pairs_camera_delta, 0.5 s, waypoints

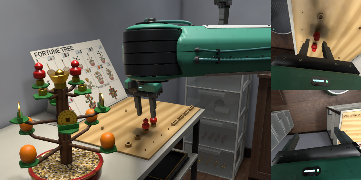R 391 -301 1338, 1 96 28, -42 26 -87, 110. L 36 75 997, 11 89 45, -88 -12 47, 39. Base. Camera 431, -1 -96 -28

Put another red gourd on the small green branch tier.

R: position x=+0 y=+0 z=+0 rotation rx=+0.1 ry=+0.0 rz=+0.0 | L: position x=-1 y=+44 z=+13 rotation rx=-0.1 ry=-0.1 rz=+0.5 | base forward=+0 left=+0 turn_left=+0.0
